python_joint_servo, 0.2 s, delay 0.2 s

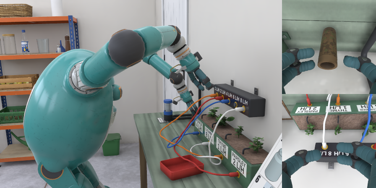R joints 115 99 -71 131 83 -81 -27, 481 -305 312, 56 -9 -82, 5 100 -7, 24, tips 0 -21 130, 12 20 131, -12 21 131. L joints 110 63 -106 99 69 -47 -22, 613 204 68, 44 -5 -90, 7 100 -2, 46, tips 0 32 129, 12 -31 131, -12 -31 131. Torso joints 425. Base. Camera 114 -1209 497, 13 97 -20, 99 -14 -3
right.servo_j([2.002, 1.736, -1.240, 2.290, 1.444, -1.406, -0.479])
right.gripper.move(0.024)
right.move_thumb(0.000, -0.021, 0.130)
right.move_index(0.012, 0.020, 0.131)
right.move_middle(-0.012, 0.021, 0.131)
left.servo_j([1.923, 1.105, -1.843, 1.725, 1.212, -0.812, -0.381])
left.gripper.move(0.046)
left.move_thumb(0.000, 0.032, 0.129)
left.move_index(0.012, -0.031, 0.131)
left.move_middle(-0.012, -0.031, 0.131)
torso.move(0.425)
base.move(0.000, 0.000, 0.000)

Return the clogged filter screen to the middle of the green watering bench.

left.servo_j([1.901, 1.085, -1.842, 1.693, 1.200, -0.795, -0.383])
left.gripper.move(0.030)
left.move_thumb(0.000, 0.025, 0.129)
left.move_index(0.012, -0.022, 0.131)
left.move_middle(-0.012, -0.022, 0.131)
